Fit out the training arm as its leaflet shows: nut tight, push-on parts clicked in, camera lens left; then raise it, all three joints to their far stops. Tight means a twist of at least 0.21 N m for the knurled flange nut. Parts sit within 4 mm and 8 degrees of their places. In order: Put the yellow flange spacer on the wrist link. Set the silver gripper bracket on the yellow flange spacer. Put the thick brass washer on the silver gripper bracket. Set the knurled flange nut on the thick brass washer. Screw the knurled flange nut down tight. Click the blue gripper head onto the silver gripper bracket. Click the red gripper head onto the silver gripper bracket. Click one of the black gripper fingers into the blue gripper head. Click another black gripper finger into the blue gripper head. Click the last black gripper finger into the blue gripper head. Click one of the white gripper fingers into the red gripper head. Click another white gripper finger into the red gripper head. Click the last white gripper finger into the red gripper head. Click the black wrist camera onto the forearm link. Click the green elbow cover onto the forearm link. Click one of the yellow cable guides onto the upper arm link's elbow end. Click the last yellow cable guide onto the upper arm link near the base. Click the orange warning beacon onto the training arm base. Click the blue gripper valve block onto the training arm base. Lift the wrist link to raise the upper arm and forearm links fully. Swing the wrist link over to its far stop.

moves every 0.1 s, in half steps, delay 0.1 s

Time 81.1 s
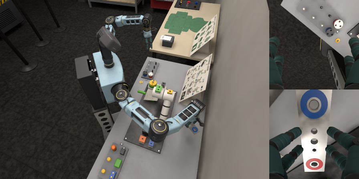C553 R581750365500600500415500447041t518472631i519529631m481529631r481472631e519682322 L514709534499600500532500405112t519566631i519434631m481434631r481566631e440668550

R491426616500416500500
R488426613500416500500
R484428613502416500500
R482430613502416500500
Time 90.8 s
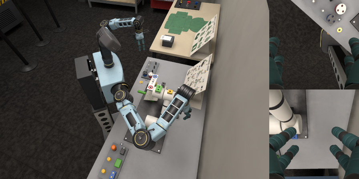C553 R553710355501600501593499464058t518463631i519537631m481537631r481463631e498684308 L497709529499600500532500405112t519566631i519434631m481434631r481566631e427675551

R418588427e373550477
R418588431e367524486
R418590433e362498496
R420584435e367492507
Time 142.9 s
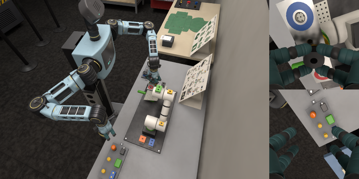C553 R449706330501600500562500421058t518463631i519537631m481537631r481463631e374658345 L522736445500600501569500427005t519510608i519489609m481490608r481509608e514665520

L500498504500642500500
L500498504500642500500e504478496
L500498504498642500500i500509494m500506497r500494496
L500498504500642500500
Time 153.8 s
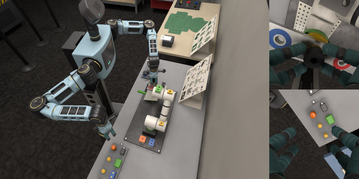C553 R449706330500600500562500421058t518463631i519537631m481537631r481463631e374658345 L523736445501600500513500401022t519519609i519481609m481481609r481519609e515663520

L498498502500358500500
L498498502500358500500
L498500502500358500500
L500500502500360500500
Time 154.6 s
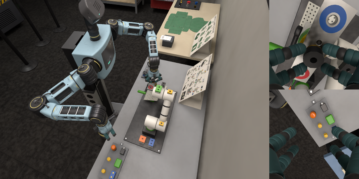C553 R449706330500600500562500421058t518463631i519537631m481537631r481463631e374658345 L523736445500600501598500519022t519519609i519481609m481481609r481519609e514668520

L500498504500358500500t500495500i500505500m500505500r500495500e496514502
L498500504498360500500t500495500i500505500m500505500r500495500
L500498502498366500500t500495500i500500501m500505500r500495500
L500500502500404500500t500501500i500499500m500501500r500495500
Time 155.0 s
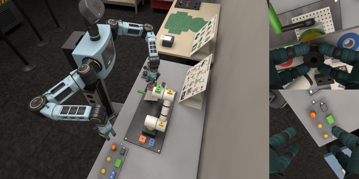C553 R449706330500600500562500421058t518463631i519537631m481537631r481463631e374658345 L522736445500600501553500585010t519513609i519487609m481487609r481513609e513671520

L500500502500448500500t500499499i500501499m500502499r500499499
Lt500497498i500506497m500504497r500497497
Lt500494496i500509495m500508494r500494495
Lt500494496i500509494m500508494r500493495
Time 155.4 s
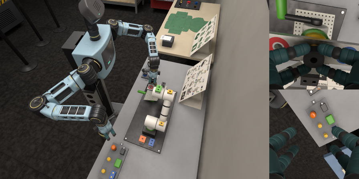C553 R449706330501600500562500421058t518463631i519537631m481537631r481463631e374658345 L523736445499600501523500597009t519512609i519487609m481488609r481511609e512673521

Li500508495m500508495
L500498502500524500500t500495497i500508495
L500498502500568500500r500494496
L500498502500608500500
L500498502500632500500
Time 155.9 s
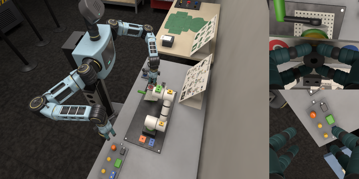C553 R449706330501600500562500421058t518463631i519537631m481537631r481463631e374658345 L522736445499600501536500593006t519511608i519489608m481490608r481509608e512672521

L498498502500640500500e508474496
L498498502500644500500
L500498502500644500500
L500498502500644500500
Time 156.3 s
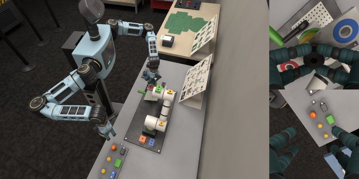C553 R449706330500600500562500421058t518463631i519537631m481537631r481463631e374658345 L522736445500600501591500542006t519511608i519489608m481490608r481509608e514669520

L500496502500642498500
L500496502500642498500
L500496502500642498500
L500498504500642500500
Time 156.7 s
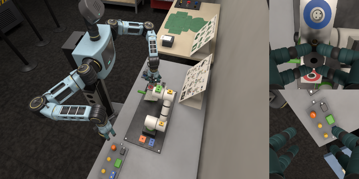C553 R449706330501600500562500421058t518463631i519537631m481537631r481463631e374658345 L522736445500600501596500471006t519511608i519489608m481490608r481509608e514666520

L500498504500642500500
L500496504500642500500
L500496502500642500500
L500496502500642500500e504478496
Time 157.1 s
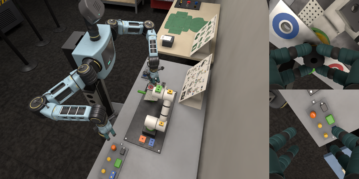C553 R449706330501600500562500421058t518463631i519537631m481537631r481463631e374658345 L522736445501600500534500406006t519511608i519489608m481490608r481509608e515664520

L500496502498642500500
L500496502498642500500
L500496502500642500500
L500496502500642500500
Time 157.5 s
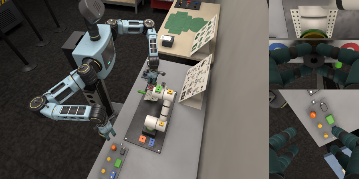C553 R449706330500600500562500421058t518463631i519537631m481537631r481463631e374658345 L522736445500600500463500407006t519511608i519489608m481490608r481509608e515661519

L500496502500642500500
L500496502498642500500
L500496502498642500500
L500496502500642500500i500508494m500506496
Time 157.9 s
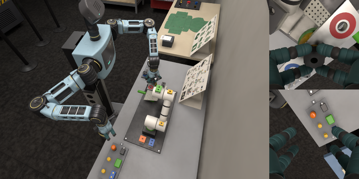C553 R449706330500600500562500421058t518463631i519537631m481537631r481463631e374658345 L522736446500600500403500474005t519511608i519489609m481490608r481509608e515660519

L500496502500642500500
L500496502500642500500
L500496502500642500500
L500496502500642500500e502486492
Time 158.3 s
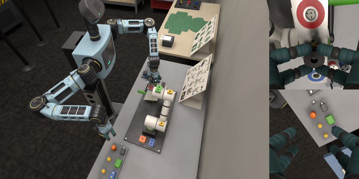C553 R449706330500600500562500421058t518463631i519537631m481537631r481463631e374658345 L522736446499600500415499553005t519511609i519489609m481490608r481509608e516659519

L500496502500618500500
L500496502500574500500
hold
hold
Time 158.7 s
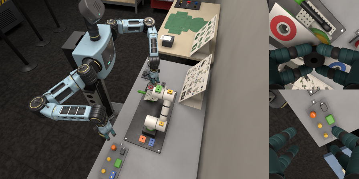C553 R449706330500600500562500421058t518463631i519537631m481537631r481463631e374658345 L522736446499600500469499595005t519511609i519489609m481490608r481509608e516657518

hold
hold
L498496502500496500500t500496497i500506495m500504497r500495496
L498496502500486500500t500499499i500502499m500501499r500498499
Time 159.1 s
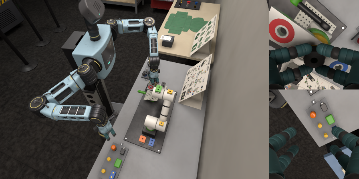C553 R449706330500600500562500421058t518463631i519537631m481537631r481463631e374658345 L523736446499600501473499596005t519511609i519489609m481490608r481509608e516657518

L498496502498448500500t500501500i500499500m500499500r500501500
L498496502498408500500t500503500i500497500m500497500r500503500
L498498502498378500500t500505500i500495500m500495500r500505500
L498498502500366500500t500507500i500492500m500492500r500508500
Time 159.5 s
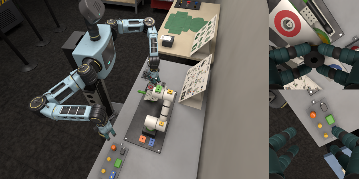C553 R449706330500600500562500421058t518463631i519537631m481537631r481463631e374658345 L523736445500600500443500582010t519513609i519487609m481488609r481511609e516657518

L498498502500364500500t500507500i500492500m500492500r500509500
L498500502500364500500t500503500i500496500m500495500e500502500
L498500502498362500500i500499500m500499500r500502500
L498500504498362500500t500499500i500501500
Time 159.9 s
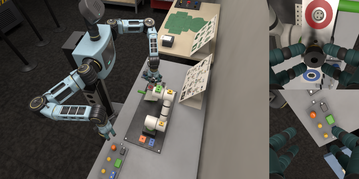C553 R449706330500600500562500421058t518463631i519537631m481537631r481463631e374658345 L522736445500600500402500518024t519520609i519480609m481481609r481520609e516659518

L498498504498362500500
L500498504500362500500i500501500
L498500502500362500500
L498500502500362500500
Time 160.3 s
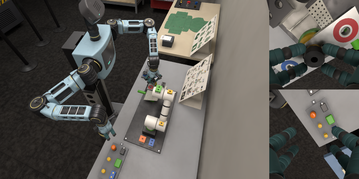C553 R449706330500600500562500421058t518463631i519537631m481537631r481463631e374658345 L522736446500600499419500442022t519519609i519481609m481482609r481519609e515660519

L498500502500364500500
L498500502500364500500t500495500i500505500m500505500r500496500
L498500502500364500500
L498498502498362500500t500495500i500505500m500505500r500496500
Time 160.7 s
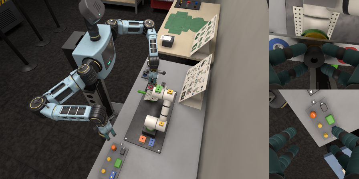C553 R449706330500600500562500421058t518463631i519537631m481537631r481463631e374658345 L522736445500600500485500401018t519517609i519483609m481483609r481518609e515662520

L498498502500362500500t500495500i500505500m500505500r500496501e498508500
L498500502500370500500t500495500i500503500m500505500r500496501
L498500502500406500500t500501500i500499500m500503500r500495500
Lt500501500m500499500r500495500
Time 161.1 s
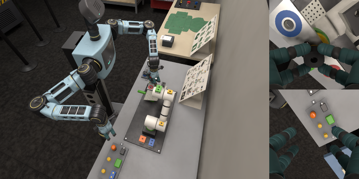C553 R449706330500600500562500421058t518463631i519537631m481537631r481463631e374658345 L522736445500600500558500419008t519512610i519488609m481488610r481513609e515664520

Lt500498498i500503498m500503497r500498498
Lt500494497i500508496m500506495r500496496
Lm500507495r500496496
Lm500506497
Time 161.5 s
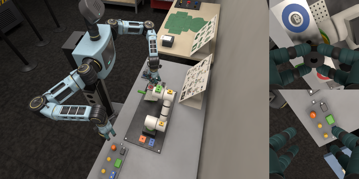C553 R449706330500600500562500421058t518463631i519537631m481537631r481463631e374657345 L522736445500600500569500428006t519511609i519489608m481489608r481511608e514665520

Lr500496497
L498496502
hold
Lm500505497r500495497
Lt500496497i500506496
hold
Lt500495497
Lm500506496
hold
L496496502500524500500i500507495r500495496
L496496502500566500500
